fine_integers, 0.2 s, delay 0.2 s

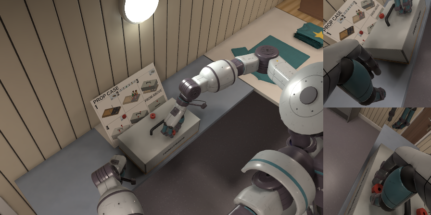R 617 135 934, 0 1 -100, 3 100 1, 20, tips 21 37 153, 30 77 154, 5 79 154. L 590 492 970, 1 0 -100, -71 70 -1, 34, tips 21 -31 154, 30 -85 155, 6 -86 155. Base. Camera -2 802 2230, 46 -44 -77, -68 -73 0
61723,13488,93381,-402,-31363,-93,2046,2100,3730,15267,3035,7747,15434,546,7886,15405,59022,49218,96980,-12080,28916,-78,3397,2131,-3111,15369,2985,-8529,15457,603,-8565,15462,0,0,0

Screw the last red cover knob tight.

61684,13902,93400,-9251,-29950,-222,426,2380,5893,14600,2925,6412,14918,641,7094,15125,59056,49266,96924,-12082,28921,-64,3385,2142,-3112,15367,2983,-8529,15454,604,-8510,15457,3,5,-2
